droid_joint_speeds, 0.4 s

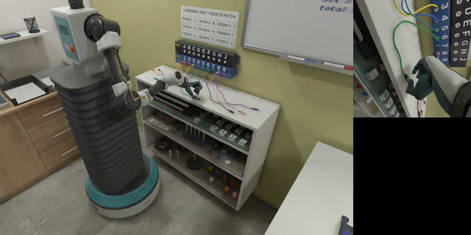R joints -20 32 114 -3 -47 -5, 394 -420 880, 24 -54 -81, 94 32 6, 8, tips 17 31 106, 18 64 108, 7 43 74, -10 41 65, -21 39 59. Torso joints 413. Base. Camera -526 -1111 1549, 59 56 -58, 67 -74 -3

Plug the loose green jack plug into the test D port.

[0.04, -0.05, -0.05, -0.06, -0.01, 0.03, 0.91, 0.000, 0.000, 0.000, 0.000, 0.000, 0.000, 0.000, 0.000, 0.000, 0.000, -0.002, 0.001, 0.000, 0.000, 0.000, 0.000, 0.000, 0.000, 0.000]
